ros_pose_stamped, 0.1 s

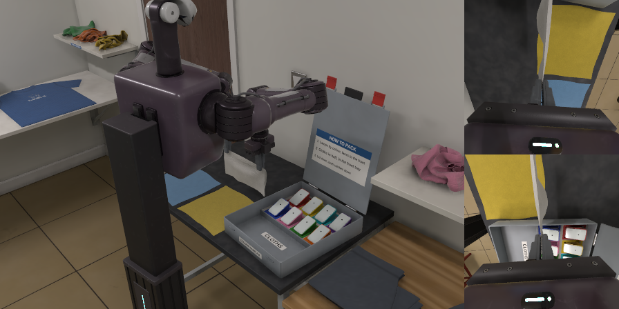R 436 11 206, 0 0 -100, 99 -15 0, 2. L 465 209 206, 0 0 -100, -99 15 -1, 2. Base. Camera -778 -1049 1137, 62 62 -48, 68 -73 -6
right_pose: {position: {x: 0.4362, y: 0.0111, z: 0.2063}, orientation: {x: 0.757, y: 0.654, z: 0.003, w: 0.000}}
right_gripper: {position: 0.0019}
left_pose: {position: {x: 0.4646, y: 0.2088, z: 0.2060}, orientation: {x: -0.653, y: 0.758, z: -0.002, w: 0.001}}
left_gripper: {position: 0.0020}
base: {forward: 0.0000, left: 0.0000, turn_left: 0.000}

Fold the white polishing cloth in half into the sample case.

right_pose: {position: {x: 0.4252, y: -0.0188, z: 0.2077}, orientation: {x: 0.760, y: 0.650, z: 0.002, w: 0.000}}
right_gripper: {position: 0.0029}
left_pose: {position: {x: 0.4557, y: 0.1785, z: 0.2082}, orientation: {x: -0.649, y: 0.761, z: -0.002, w: 0.001}}
left_gripper: {position: 0.0030}
base: {forward: -0.0001, left: 0.0000, turn_left: 0.000}
